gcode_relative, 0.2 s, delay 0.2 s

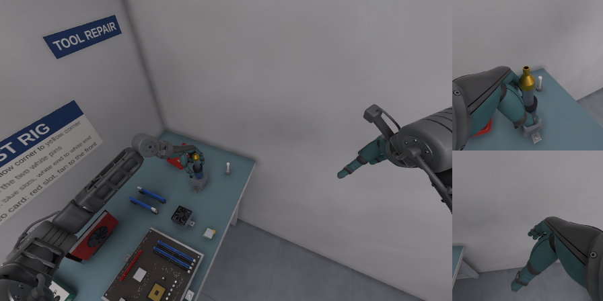R 638 -37 1162, -1 29 -96, 96 -26 -9, 96, tips 15 -12 123, 21 106 124, 4 106 125, -13 107 122. L 516 409 918, 3 -50 -87, -100 -9 2, 33, tips 15 -14 125, 15 -79 126, 6 -44 73, -10 -40 65. Base. Camera 223 47 1526, 53 40 -75, 60 -80 0

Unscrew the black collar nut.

T2 G91 G1 X-0.3 Y0.8 Z0.0 A-0.3 B-0.2 C-20.4 S22.9
T2 M100 (thumb) 0.0 -2.0 0.0
T2 M100 (index) 0.0 3.1 0.0
